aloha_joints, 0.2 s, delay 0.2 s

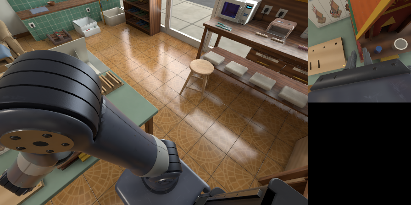R joints -54 28 107 -58 36 101, 405 292 121, 61 -1 -79, -1 -100 0, 22. Torso joints 466. Base. Camera -6 102 684, 43 -43 -79, -70 -71 0
[-0.950, 0.484, 1.873, -1.017, 0.629, 1.771, 0.20, 0.466, 0.000, 0.000, 0.000]

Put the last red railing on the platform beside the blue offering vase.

[-1.023, 0.305, 1.860, -0.830, 0.790, 1.586, 0.73, 0.466, 0.000, 0.000, 0.000]
